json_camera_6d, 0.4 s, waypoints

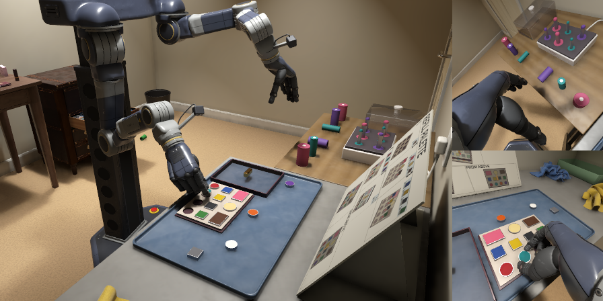R -54 102 918, 47 76 44, 15 42 -89, 11, tips 16 28 125, 15 65 125, 7 43 70, -10 41 62, -21 40 56. L 185 -164 1118, -2 97 23, -75 14 -65, 96, tips 15 12 123, 21 -106 124, 4 -106 125, -13 -107 122, -28 -104 102. Base. Camera 529, 1 -90 -44
{"right": {"position": [-0.054, 0.102, 0.918], "rotation": [0.868, -0.491, -0.081, 0.154, 0.420, -0.894], "gripper": 0.011, "thumb": [0.016, 0.028, 0.125], "index": [0.015, 0.065, 0.125], "middle": [0.007, 0.043, 0.070], "ring": [-0.010, 0.041, 0.062], "little": [-0.021, 0.040, 0.056]}, "left": {"position": [0.185, -0.164, 1.118], "rotation": [0.663, 0.183, -0.726, -0.749, 0.137, -0.649], "gripper": 0.096, "thumb": [0.015, 0.012, 0.123], "index": [0.021, -0.106, 0.124], "middle": [0.004, -0.106, 0.125], "ring": [-0.013, -0.107, 0.122], "little": [-0.028, -0.104, 0.102]}, "base": [0.000, 0.000, 0.000]}

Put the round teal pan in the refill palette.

{"right": {"position": [-0.054, 0.102, 0.919], "rotation": [0.868, -0.491, -0.081, 0.154, 0.420, -0.894], "gripper": 0.015, "thumb": [0.016, 0.025, 0.125], "index": [0.015, 0.069, 0.126], "middle": [0.007, 0.043, 0.070], "ring": [-0.010, 0.041, 0.063], "little": [-0.021, 0.040, 0.056]}, "left": {"position": [0.184, -0.164, 1.118], "rotation": [0.663, 0.182, -0.727, -0.749, 0.137, -0.649], "gripper": 0.096, "thumb": [0.015, 0.012, 0.123], "index": [0.021, -0.106, 0.124], "middle": [0.004, -0.106, 0.125], "ring": [-0.013, -0.107, 0.122], "little": [-0.028, -0.104, 0.102]}, "base": [0.000, 0.000, 0.000]}
